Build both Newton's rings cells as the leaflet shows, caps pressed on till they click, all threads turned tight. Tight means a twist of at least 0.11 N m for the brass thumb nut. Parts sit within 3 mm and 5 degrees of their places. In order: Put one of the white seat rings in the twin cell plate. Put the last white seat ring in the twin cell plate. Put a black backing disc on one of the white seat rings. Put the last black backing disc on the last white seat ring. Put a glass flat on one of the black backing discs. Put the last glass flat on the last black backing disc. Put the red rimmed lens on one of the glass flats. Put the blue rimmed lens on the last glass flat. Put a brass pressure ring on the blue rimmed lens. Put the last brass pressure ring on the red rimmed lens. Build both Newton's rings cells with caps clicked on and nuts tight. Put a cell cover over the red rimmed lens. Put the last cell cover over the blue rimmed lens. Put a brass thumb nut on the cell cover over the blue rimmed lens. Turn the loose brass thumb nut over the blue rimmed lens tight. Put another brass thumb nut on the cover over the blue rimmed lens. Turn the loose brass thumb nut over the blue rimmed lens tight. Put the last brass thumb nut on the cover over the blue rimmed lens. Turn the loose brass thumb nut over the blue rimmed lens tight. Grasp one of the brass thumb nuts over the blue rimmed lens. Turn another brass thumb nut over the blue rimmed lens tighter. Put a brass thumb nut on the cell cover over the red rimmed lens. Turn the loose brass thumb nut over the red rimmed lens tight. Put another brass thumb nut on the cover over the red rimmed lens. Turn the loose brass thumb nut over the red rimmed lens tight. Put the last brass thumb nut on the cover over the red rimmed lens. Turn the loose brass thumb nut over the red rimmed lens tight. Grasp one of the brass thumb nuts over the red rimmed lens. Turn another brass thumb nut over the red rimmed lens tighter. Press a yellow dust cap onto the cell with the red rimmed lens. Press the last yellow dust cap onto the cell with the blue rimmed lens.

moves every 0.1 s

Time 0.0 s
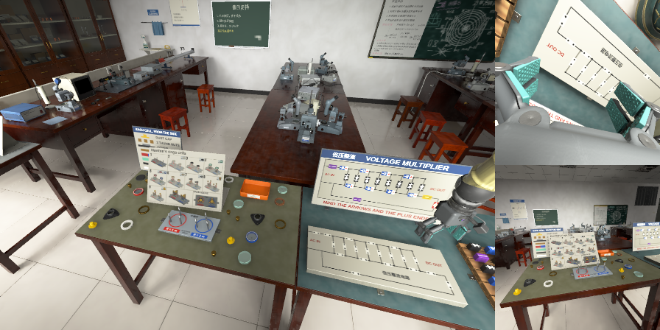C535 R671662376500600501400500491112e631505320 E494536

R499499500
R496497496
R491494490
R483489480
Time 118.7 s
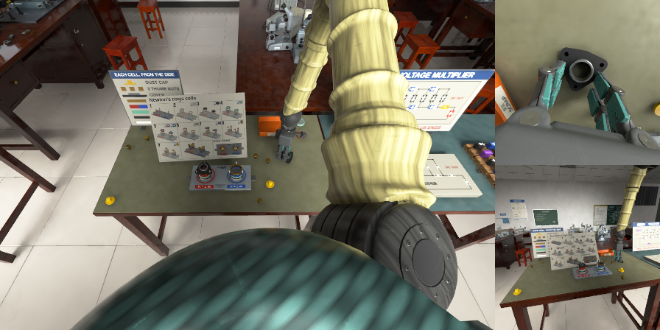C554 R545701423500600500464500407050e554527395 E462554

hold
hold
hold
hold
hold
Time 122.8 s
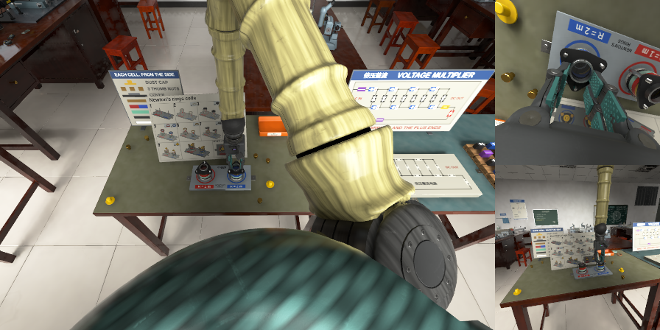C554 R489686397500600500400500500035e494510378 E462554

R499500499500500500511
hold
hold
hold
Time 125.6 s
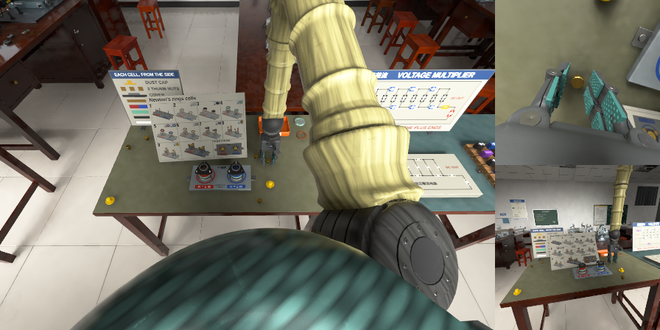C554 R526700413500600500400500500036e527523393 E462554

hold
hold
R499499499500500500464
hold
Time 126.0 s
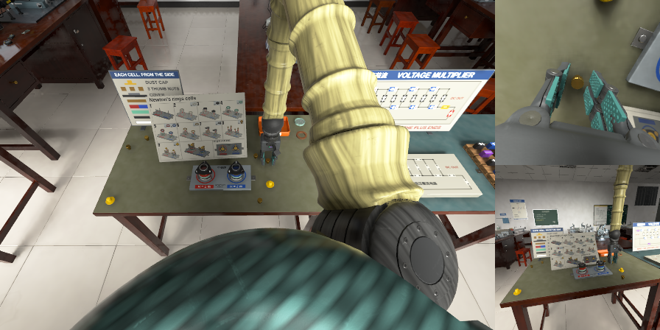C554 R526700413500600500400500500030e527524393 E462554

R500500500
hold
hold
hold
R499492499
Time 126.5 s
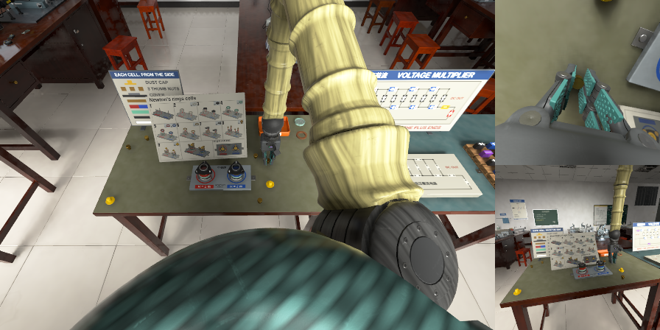C554 R526700413500600500400500500016e527524393 E462554

R497484499
R486476495
R473472491
R463473488
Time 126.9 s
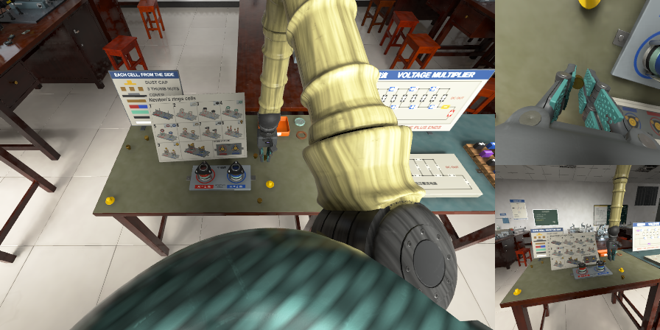C554 R520691411500600500400500500016e521515389 E462554

R458475486
R457476486
R457477486
R459481486
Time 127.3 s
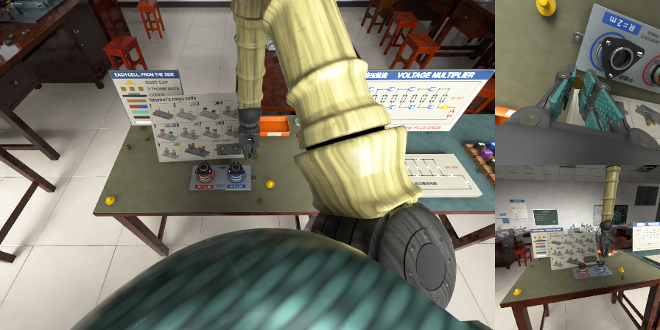C554 R501680405500600500400500500016e505505380 E462554

R462487487
R472498491
R486508496
R496508499
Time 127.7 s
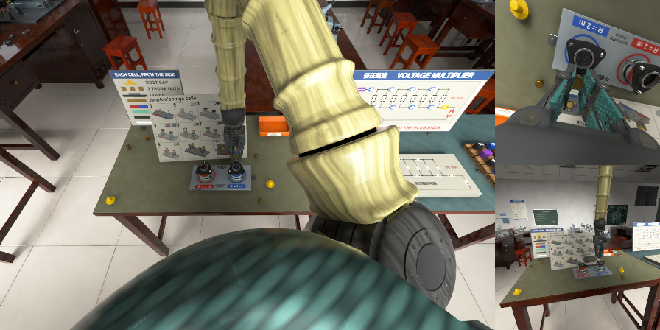C554 R489679401500600500400500500016e496504375 E462554

R500503500
hold
hold
R499503499
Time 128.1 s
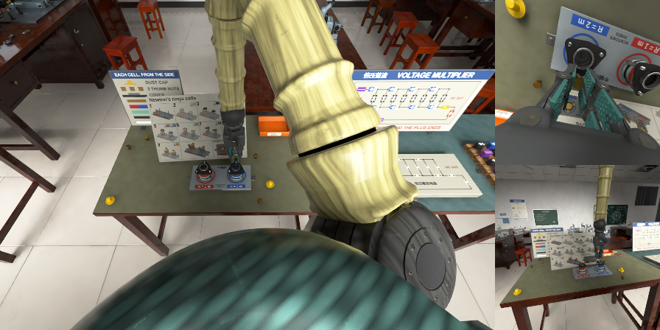C554 R489680401500600500400500500016e496505376 E462554

R500508500
R500509500
R500506500
hold
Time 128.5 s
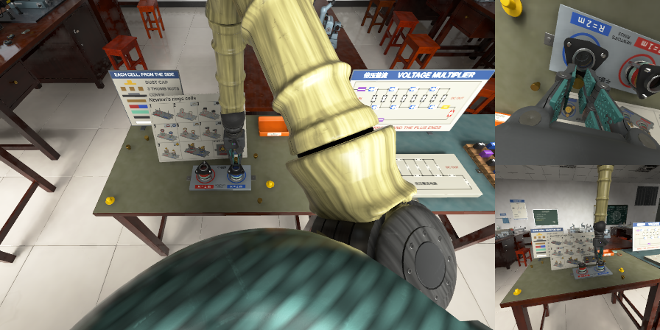C554 R489683401500600500400500500016e495507377 E462554

hold
R499502499500500500510
R500502499500500500507
hold
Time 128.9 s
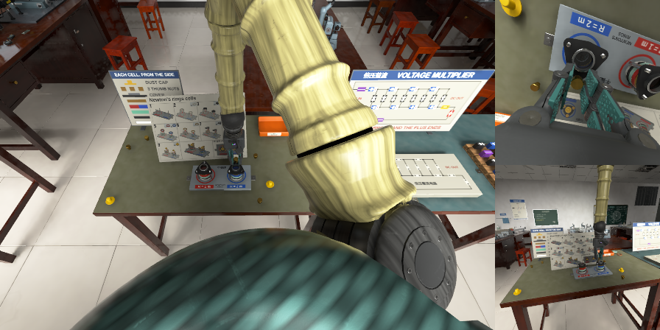C554 R489683401500600500400500500027e495508377 E462554

hold
R500499500
hold
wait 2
R497499488
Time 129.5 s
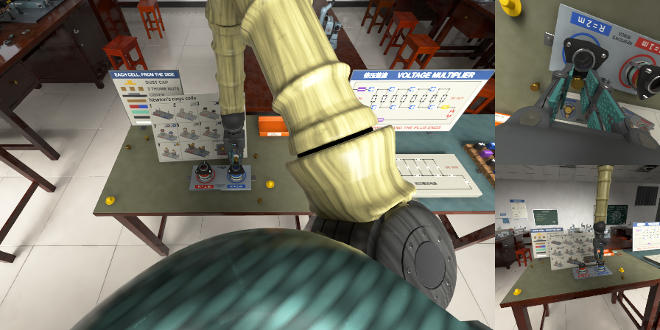C554 R489683401500600500400500500023e495508377 E462554

R496499478
R501499483
R506499495
R506499511
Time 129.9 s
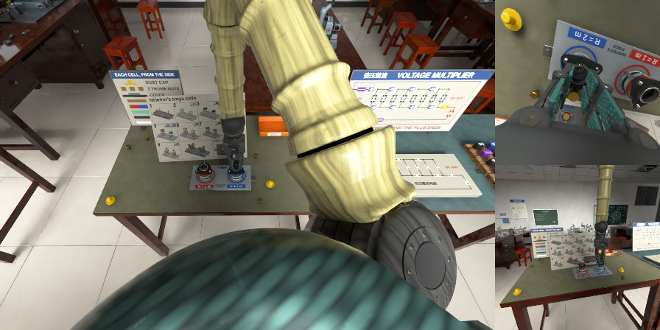C554 R489683395500600500400500500023e495507377 E462554

R503500523
R502500529
R501500528
R497500517
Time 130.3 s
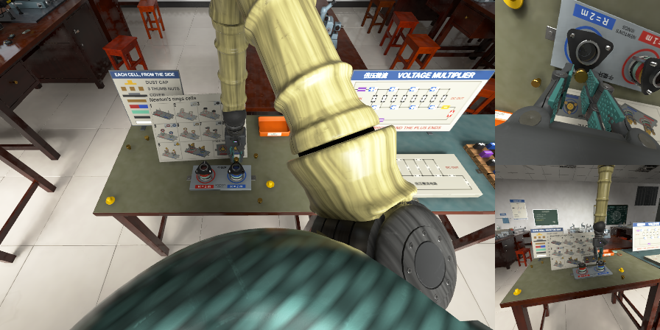C554 R490683405500600499400500500024e497509378 E462554

R493500504
R493500489
R497499477
R498499471
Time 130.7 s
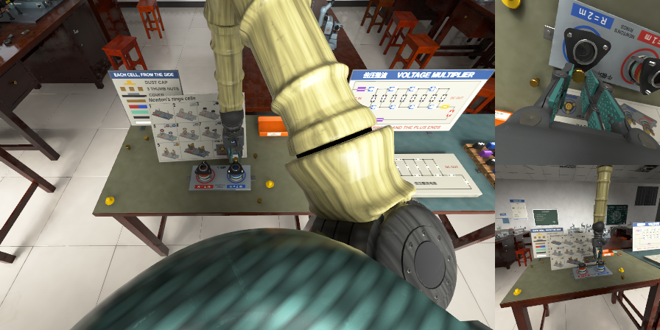C554 R488683402500600500400500500024e494508377 E462554

R499499472
R502499482
R506500495
R506500511
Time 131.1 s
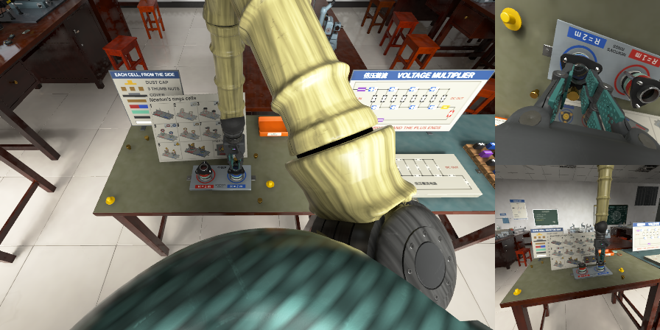C554 R490683395500600500400500500023e495507377 E462554

R503500523
R502500528
R501500527
R497500517
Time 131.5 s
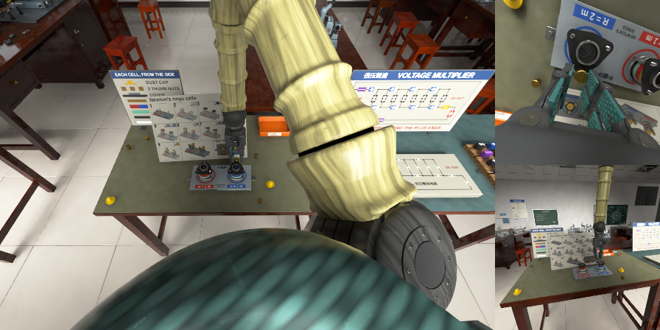C554 R490683405500600499400500500024e497509378 E462554

R493500504
R493499489
R497499477
R497499471
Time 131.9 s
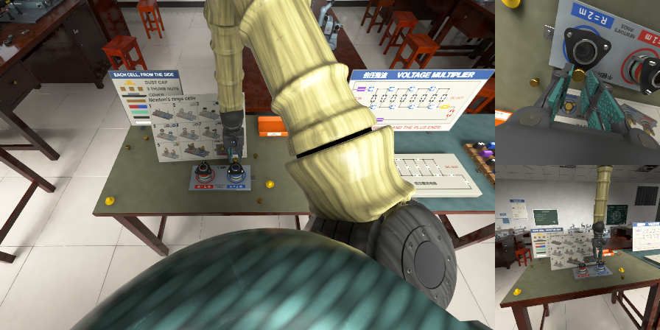C554 R488683404500600500400500500024e494508376 E462554

R499499471
R503499481
R506499495
R506499511
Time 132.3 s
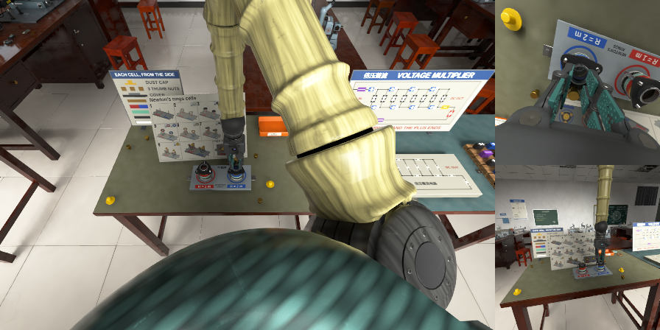C554 R489683395500600500400500500023e495507376 E462554

R503500523
R502500529
R501500527
R497500517
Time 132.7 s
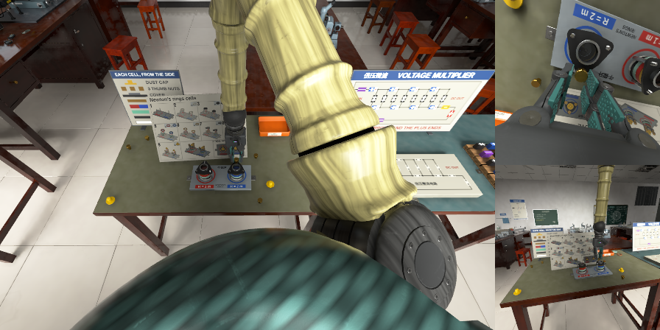C554 R490683405500600499400500500024e497509378 E462554

R493500504
R493500488
R497499476
R498499471
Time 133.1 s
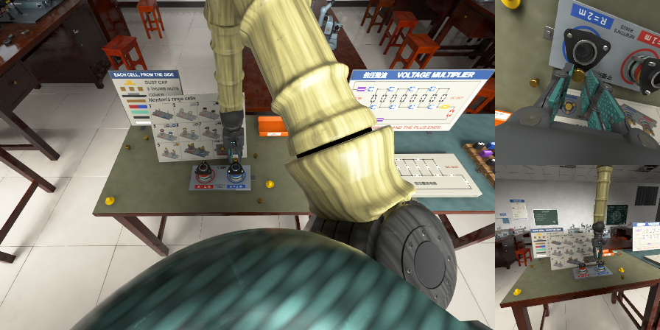C554 R488683402500600500400500500024e494508377 E462554

R499499472
R502499482
R506499495
R504499511
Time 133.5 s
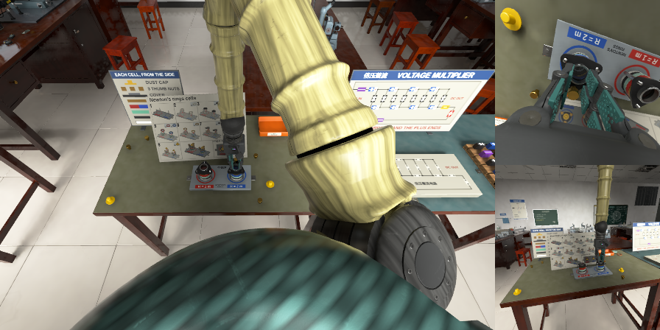C554 R490683395500600500400500500023e495507376 E462554

R498500521
R497500516
R499500505
hold
